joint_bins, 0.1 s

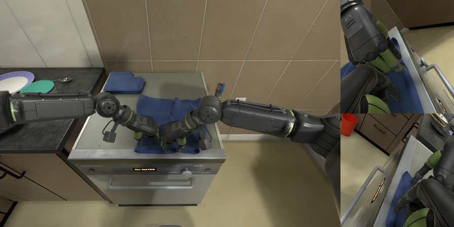R joints 74 35 -87 107 87 -53 -20, 402 -7 29, 0 -1 -100, 5 100 -1, 14, tips 15 27 124, 15 67 125, 6 44 74, -10 40 66, -22 39 59. L joints 94 43 -113 105 110 -37 -36, 427 82 30, -1 0 -100, -10 99 0, 13, tips 15 -27 124, 15 -67 125, 6 -43 74, -10 -41 66, -21 -39 60. Torso joints 409. Base. Head 0 46. Camera 104 0 529, 69 0 -72, 0 -100 0

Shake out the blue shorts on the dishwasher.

127 128 128 127 127 129 127 36 128 128 128 128 128 128 128 128 128 128 128 128 128 128 128 127 128 128 128 128 129 128 35 128 128 128 128 128 128 128 128 128 128 128 128 128 128 128 128 128 128 128 128 128
